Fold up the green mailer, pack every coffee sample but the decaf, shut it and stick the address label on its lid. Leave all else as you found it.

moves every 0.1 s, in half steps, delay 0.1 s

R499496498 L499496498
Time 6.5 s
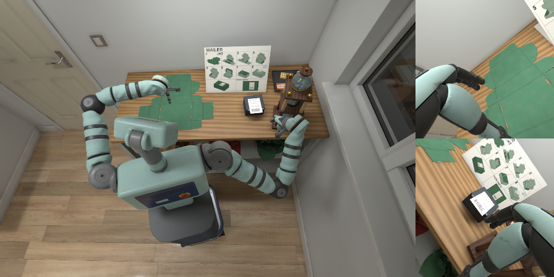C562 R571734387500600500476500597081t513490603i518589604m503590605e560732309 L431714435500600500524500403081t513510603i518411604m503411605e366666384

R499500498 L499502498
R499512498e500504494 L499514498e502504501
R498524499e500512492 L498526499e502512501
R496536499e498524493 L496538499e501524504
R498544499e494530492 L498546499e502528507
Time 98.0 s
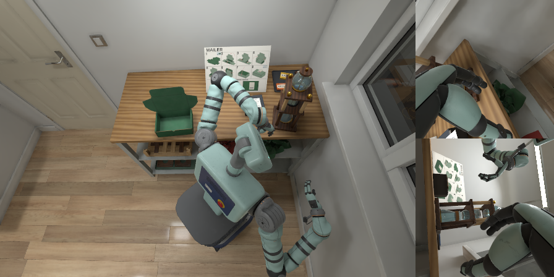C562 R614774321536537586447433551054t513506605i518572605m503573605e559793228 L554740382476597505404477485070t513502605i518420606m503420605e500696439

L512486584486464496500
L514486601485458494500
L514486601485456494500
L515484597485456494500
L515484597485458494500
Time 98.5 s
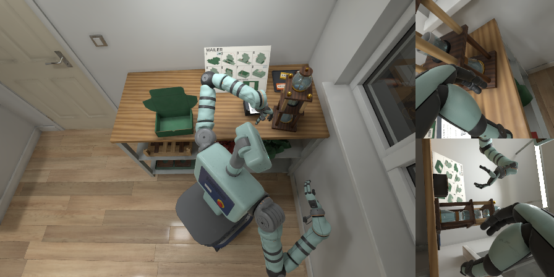C562 R613774321536537586447433551054t513506605i518572605m503573605e559793228 L558737404481597484413476457070t513502605i518420606m503420605e487701444

L513484597485458494500
L513484597487456494500
L513486597487456494500
L515486595485458494500
L515486597485458494500
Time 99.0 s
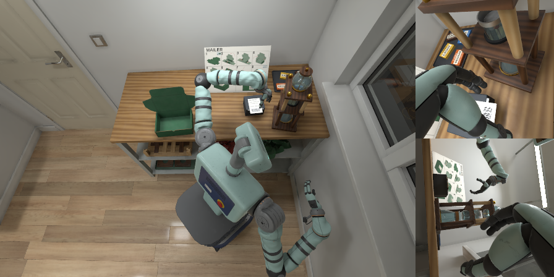C562 R613774321536537586447433551054t513506605i518572605m503573605e559793228 L562734431497594465436471429070t513502605i518420606m503420605e478705446

L517486598485458494500
L525488600484466491500
L534492603480478488500
L547500602477494485500
L558508599478508482500
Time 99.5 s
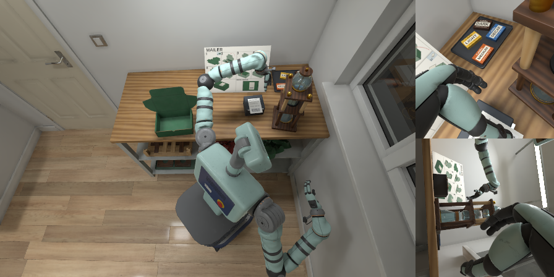C562 R613774321536537586447433551054t513506605i518572605m503573605e559793228 L570731458515585450455460420070t513502605i518420606m503420605e482708447

L563520590487506480500
L559532578497496481500
L552546566509482482500
L549558557521470483500
L546562550525466484500
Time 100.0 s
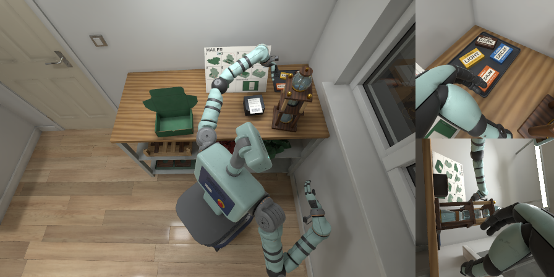C562 R613774321536537586447433551054t513506605i518572605m503573605e558793228 L587741481531579447453464419070t513502605i518420606m503420605e500717448

L548562546526464486500
L548562546526462486500
L548564544527462485500
L548564544527462485500
L545560541524466488500
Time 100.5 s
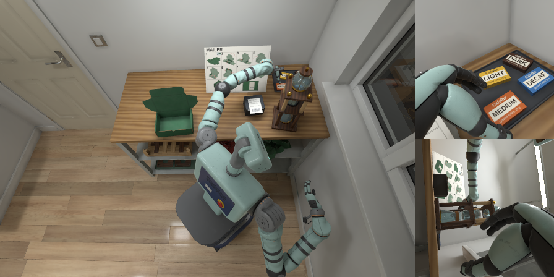C562 R613774321536537586447433551054t513506605i518572605m503573605e558793228 L600759496553582482482490402070t513502605i518420606m503420605e504725448

L529534522517480492500
L512508503507492496500
hold
hold
hold
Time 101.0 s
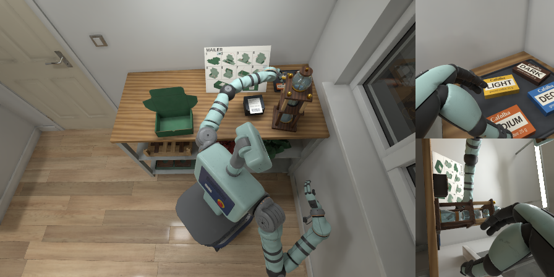C562 R613774321536537586447433551054t513506605i518572605m503573605e558793228 L605766501559581497495500400070t513502605i518420606m503420605e511730446

hold
L501498498
L501498498
hold
hold
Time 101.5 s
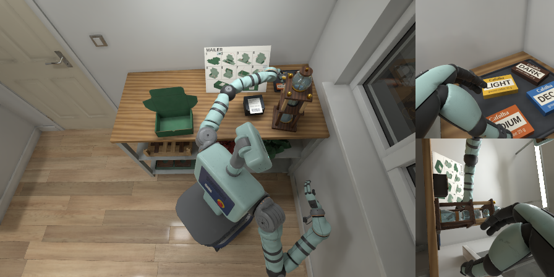C562 R613774321536537586447433551054t513506605i518572605m503573605e558793228 L606766501559581497494500400070t513502605i518420606m503420605e511730445

L507516498
L517538498
L521546499500498500500
L516544500e536524481
L506544500e525522486
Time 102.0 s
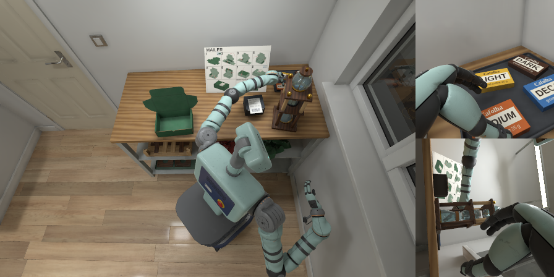C562 R613774321536537586447433551054t513506605i518572605m503573605e558793228 L610775501559581497495500400070t513502605i518420606m503420605e516734443

L501540498e515526490
L497524497e510518492
hold
hold
Lt500499500i500502500m500503501
Lt500497500i500504500m500505501
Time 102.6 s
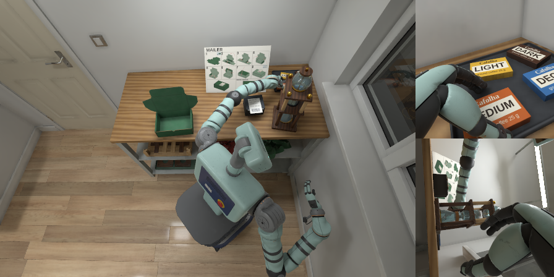C562 R613774321536537586447433551054t513506605i518572605m503573605e558793228 L610782502559581497495500400070t513502605i518420606m503420605e519738441

Li500504500m500505500
Lt500497500i500504500m500505500
Lt500497500i500504500m500505500
Li500504500m500505500
Lt500497500i500504500m500505500
